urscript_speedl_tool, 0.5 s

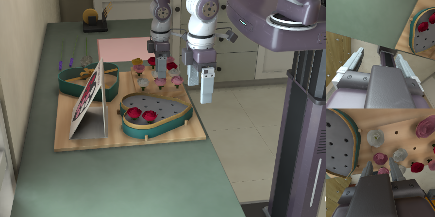R -4 665 1475, 1 100 0, -15 0 99, 49. L 99 528 1061, 1 100 0, -26 0 97, 94. Base. Camera 769, 0 48 88, 100 -1 0

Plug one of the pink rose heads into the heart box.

speedl(in_tool([0.002, 0.000, 0.012, 0.00, 0.00, 0.00]), a=5) # right
rq_move(123) # right
speedl(in_tool([0.000, 0.000, 0.000, 0.00, 0.00, 0.00]), a=5) # left
rq_move(0) # left
set_base([0.000, 0.000, 0.000])
